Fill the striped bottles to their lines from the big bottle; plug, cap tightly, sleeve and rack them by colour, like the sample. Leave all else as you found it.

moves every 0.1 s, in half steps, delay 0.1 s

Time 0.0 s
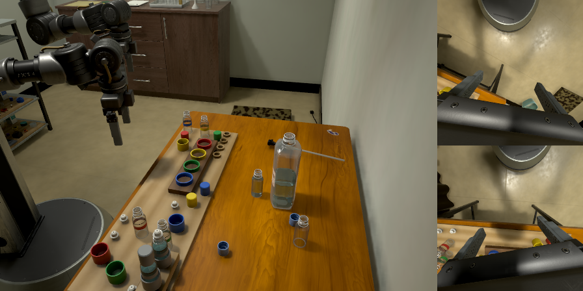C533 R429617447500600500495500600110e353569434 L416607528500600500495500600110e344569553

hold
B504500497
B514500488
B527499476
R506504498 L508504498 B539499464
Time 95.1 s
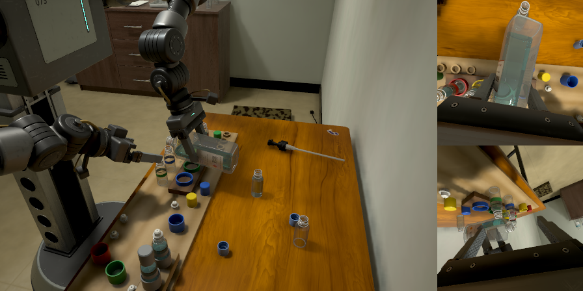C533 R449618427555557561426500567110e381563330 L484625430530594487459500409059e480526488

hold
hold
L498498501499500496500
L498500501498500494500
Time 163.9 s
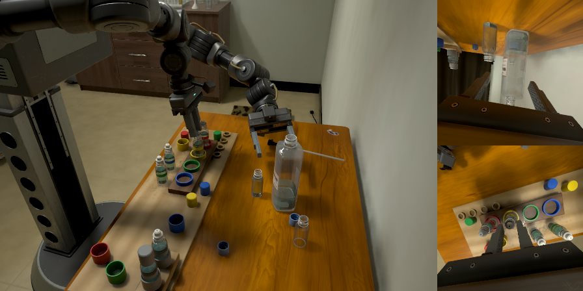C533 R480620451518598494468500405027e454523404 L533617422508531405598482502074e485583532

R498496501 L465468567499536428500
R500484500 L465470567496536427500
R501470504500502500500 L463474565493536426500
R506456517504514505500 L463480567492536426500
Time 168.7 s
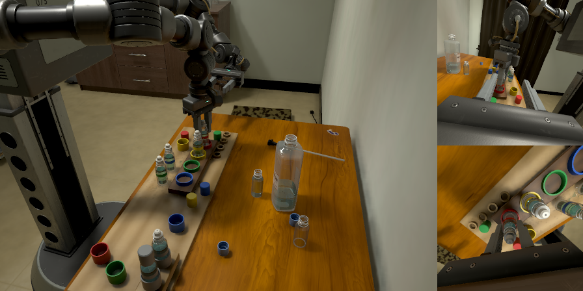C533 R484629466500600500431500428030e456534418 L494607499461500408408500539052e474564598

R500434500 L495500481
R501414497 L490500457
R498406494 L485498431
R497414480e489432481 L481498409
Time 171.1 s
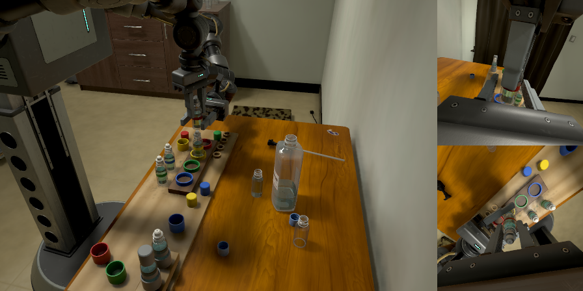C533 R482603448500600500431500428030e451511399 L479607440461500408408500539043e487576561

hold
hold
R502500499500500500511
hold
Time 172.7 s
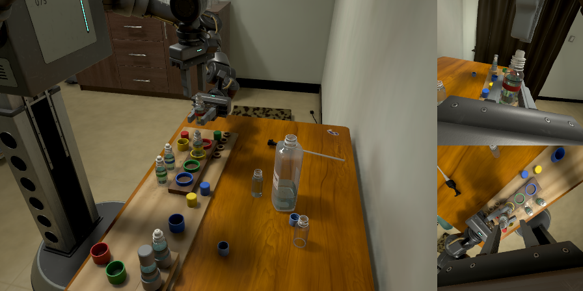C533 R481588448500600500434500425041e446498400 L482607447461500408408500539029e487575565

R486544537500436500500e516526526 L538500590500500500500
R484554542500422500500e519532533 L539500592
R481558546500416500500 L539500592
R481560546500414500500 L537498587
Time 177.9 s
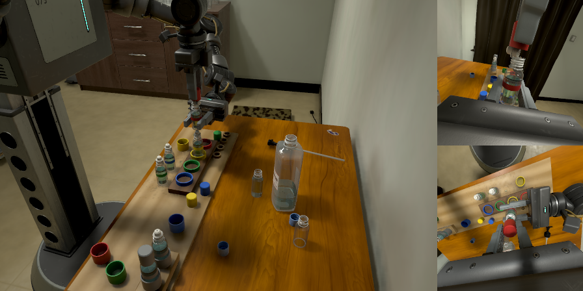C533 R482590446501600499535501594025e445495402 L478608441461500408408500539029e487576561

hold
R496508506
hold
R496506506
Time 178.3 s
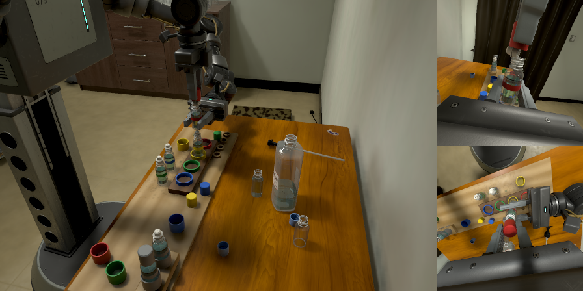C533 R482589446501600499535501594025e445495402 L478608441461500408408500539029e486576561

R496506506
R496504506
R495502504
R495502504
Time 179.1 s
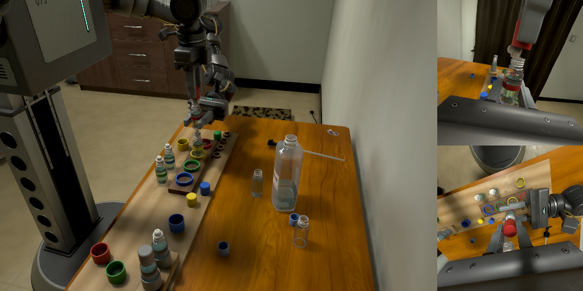C533 R481588447500600500534500594025e445494402 L479607441461500408408500539029e487576561

hold
hold
R497504503
R495504504
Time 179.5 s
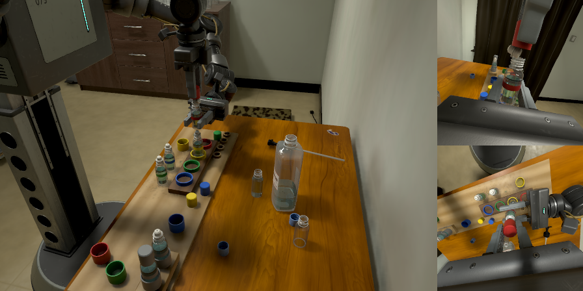C533 R481588447500600500534500594025e445494402 L479607440461500408408500539029e487576561

R494504507
R494504507
R494504507
hold
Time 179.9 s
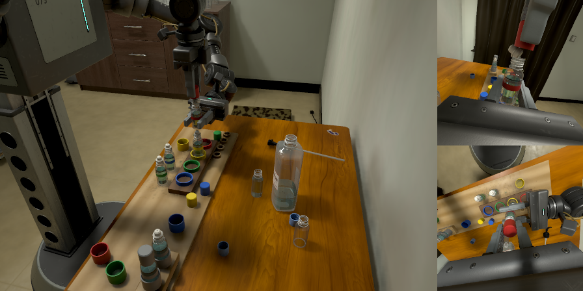C533 R481588447500600500534500594025e445494402 L479607440461500408408500539029e487576561

R495502504
R495502504
hold
hold
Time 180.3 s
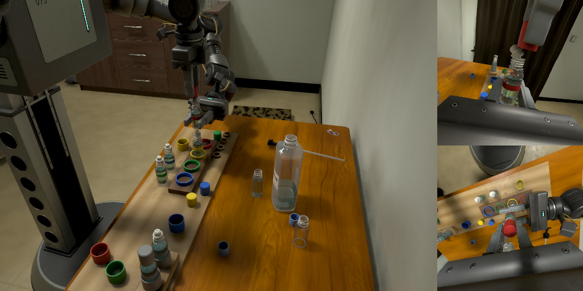C533 R480588448500600500535500594025e445494402 L479607440461500408408500539029e487576561

hold
R499502503
hold
R497500503
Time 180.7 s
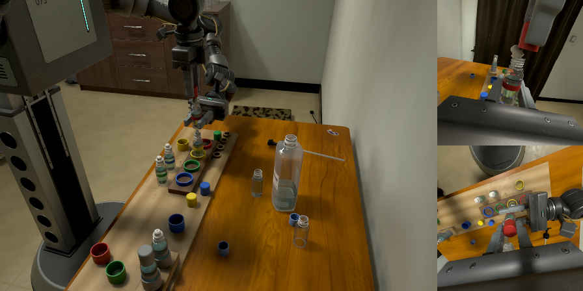C533 R480588448500600500535500594025e445494402 L479607440461500408408500539029e487576561

R495500504
R495500504
R495500504
R493498505
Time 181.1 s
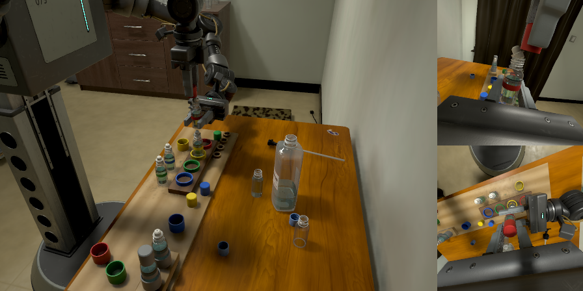C533 R479588449500600500535500594025e445494403 L479607440461500408408500539029e487576561

R493498505
R493496505
R495496504
R496496506
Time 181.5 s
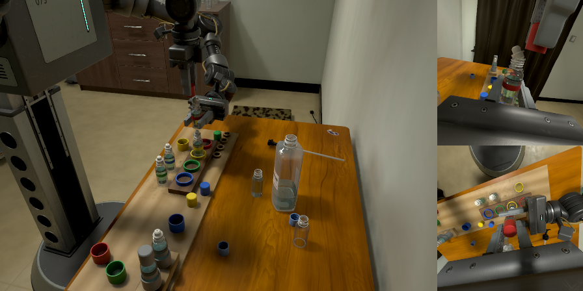C533 R478588450500600500535500594025e445494403 L479607440461500408408500539029e487576561

R494496507
hold
R496496501
R498498501
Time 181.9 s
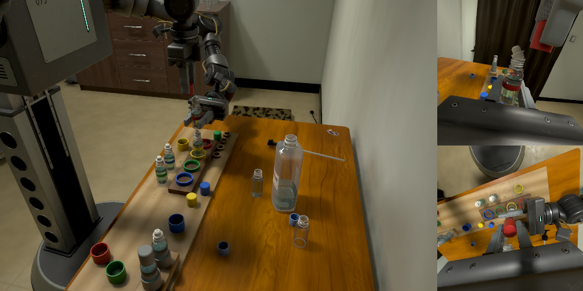C533 R477587451500600500535500594025e444493403 L479607441461500408408500539029e487576561

hold
hold
R499498498
R502494493
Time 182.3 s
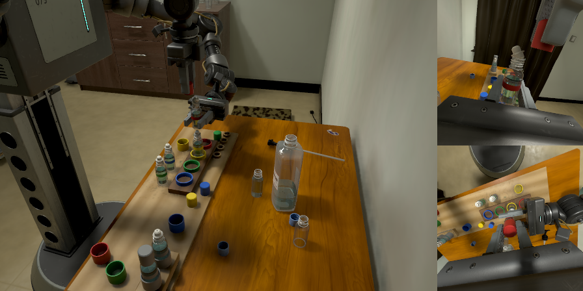C533 R477587451500600500535500594025e444493403 L479607440461500408408500539029e487576561

R505494485
R511494479
R514498475
R516500475
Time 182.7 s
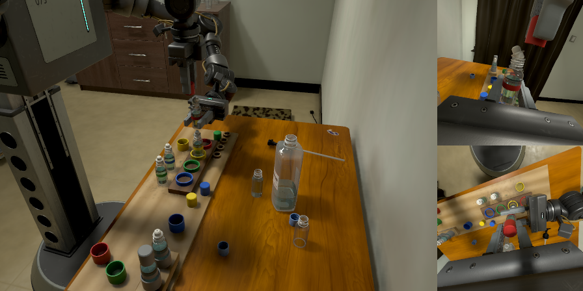C533 R478586448500600500535500594025e444492402 L479607440461500408408500539029e487576561

R512502481
R508504486
R502506495
R499506498
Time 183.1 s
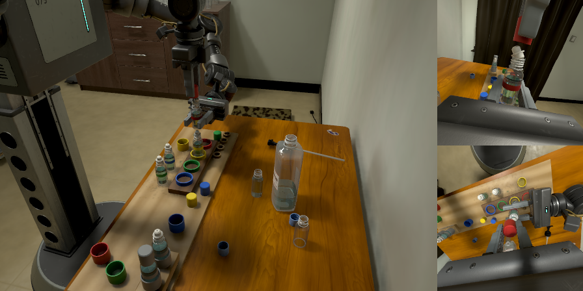C533 R481587444500600500535500594025e443493400 L479607440461500408408500539029e487576561

R497504503
R497504503
R495502504
R495500504
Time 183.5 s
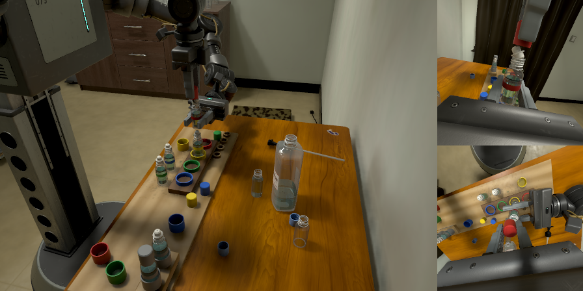C533 R480588445500600500535500594025e444493400 L479607440461500408408500539029e487576561

R493500505
R495500504
R495500504
hold
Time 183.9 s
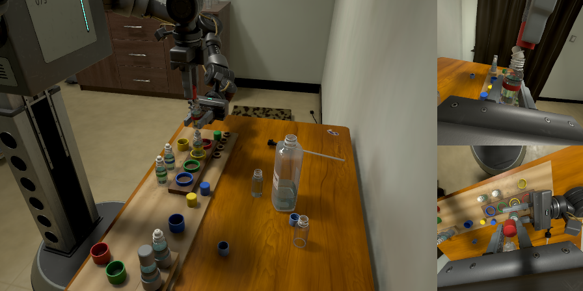C533 R479588446500600500535500594025e444493400 L479607440461500408408500539029e487576561

hold
hold
R496488495503502501500
R493476488503504501500
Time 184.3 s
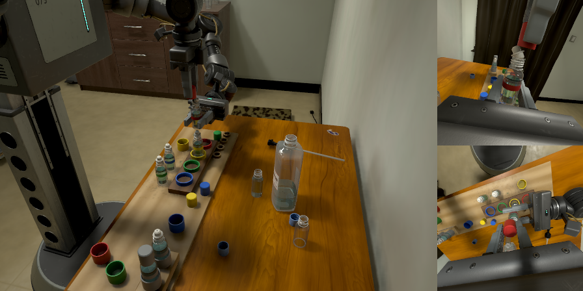C533 R479588446500600500535500594025e444493400 L479607440461500408408500539029e487576561

R487476471500508500500
R479488455498510501500
R471522440500512500500
R468556433500512500500
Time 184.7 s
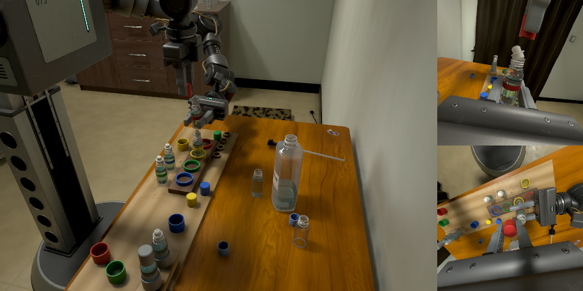C533 R476584439500600500540500592025e441491394 L479607441461500408408500539029e487576561

R465580430500514500500
R468584431500514500500
R466586434500514500500
R466588432500514500500
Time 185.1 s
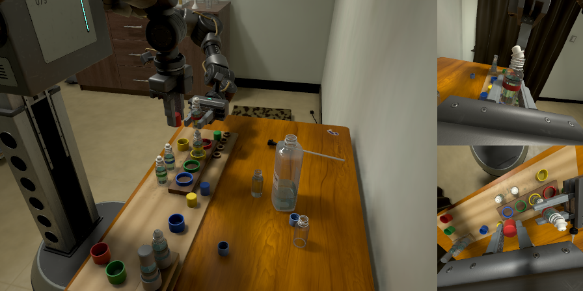C533 R469600425500600501548499588025e440499381 L479607440461500408408500539029e487576561

R466588432500514500500
R468586431500512500500
R466588432498512501500
R468586431498514501500e482562451
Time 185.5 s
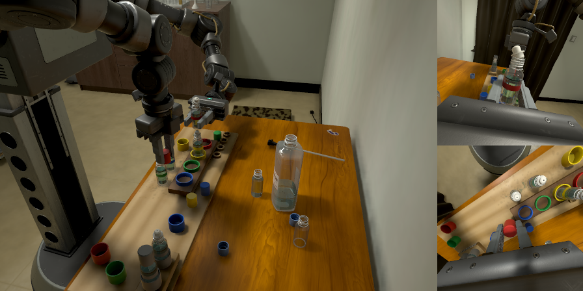C533 R463618412500600501556499583025e438512368 L479607440461500408408500539029e487576561

R466586434500514500500e478560453
R470584437500514500500
R475578450500510500500
R482566464499508498500
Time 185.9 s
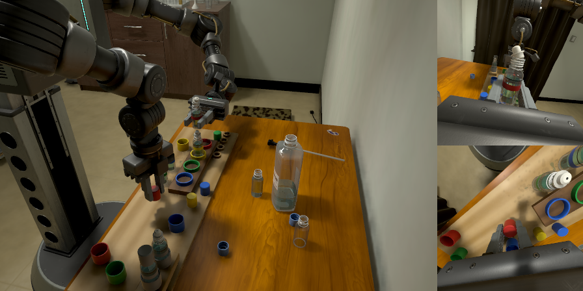C533 R456635398499600500564500577025e434525358 L479607440461500408408500539029e487576561

R490544480
R495524493500502500500
R500508500
hold
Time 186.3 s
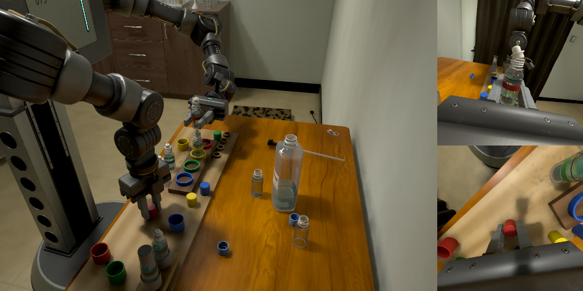C533 R454643395499600500566500575025e432532355 L479607440461500408408500539029e487576561

hold
hold
R500504500500500500516
hold
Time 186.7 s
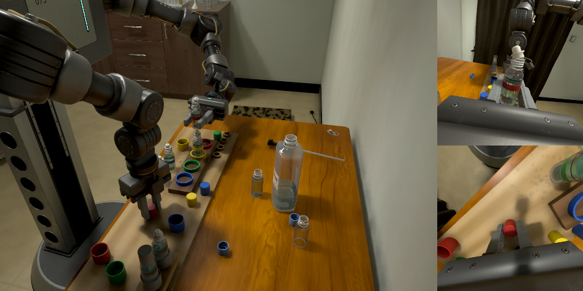C533 R454643395500600500566500575025e432532355 L479607440461500408408500539029e487576561

hold
hold
hold
hold
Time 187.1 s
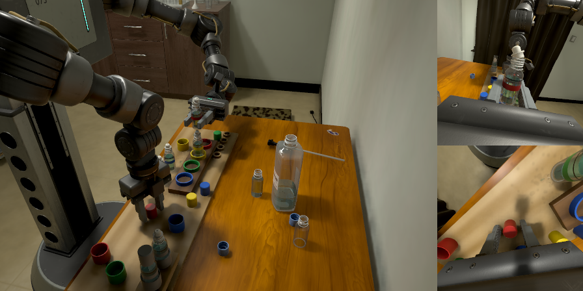C533 R454644395500600500566500575041e432533355 L479607440461500408408500539029e487576561

R499490503
R501476502
R500452500500500500485
R500424500
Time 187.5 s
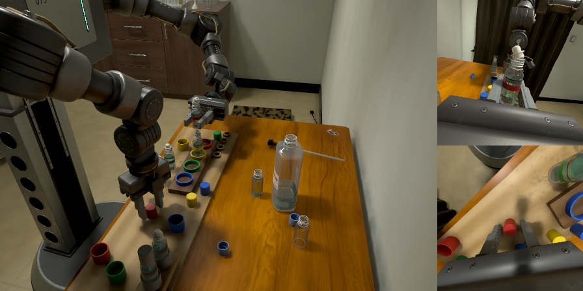C533 R454641395500600500566500575041e432531355 L479607440461500408408500539029e487576561

R501404502
R505394509503500503500e481418501
R513398523507500508500e487420511
R526406540511500513500
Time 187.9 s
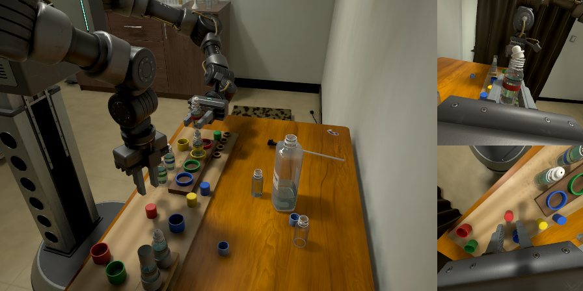C533 R455622396499600502566499575026e428518354 L479607440461500408408500539029e487576561

R534416558513500518500
R544420571517498522500
R548424576519498523500
R549426578522498524500
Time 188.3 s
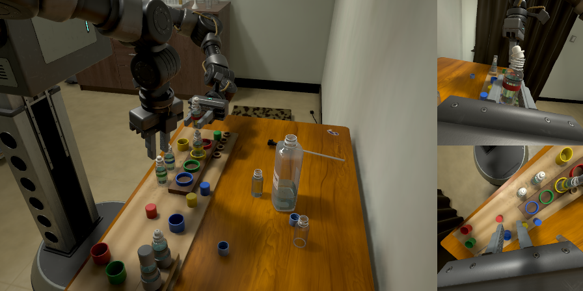C533 R462604408486598512566500575026e430507361 L479607440461500408408500539029e487576561

R546426577522500524500
R546428577519500523500
R549436580519498523500
R554452587520498525500
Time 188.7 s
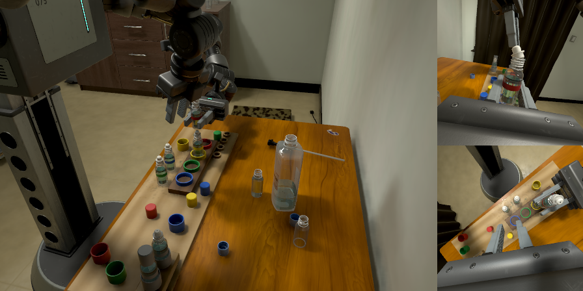C533 R472590423471592525565500576026e438503374 L479607440461500408408500539029e487576561

R554472587519500523500
R553492585519500521500
R542504567515500516500
R527512543510500509500e520522554
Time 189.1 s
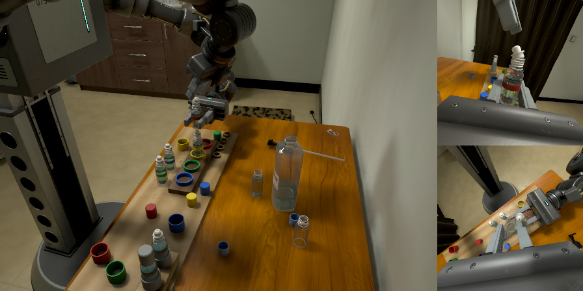C533 R482585438458584535565500576026e448504396 L479607441461500408408500539029e487576561

R513510523506500504500e508512522
hold
R500502500
hold
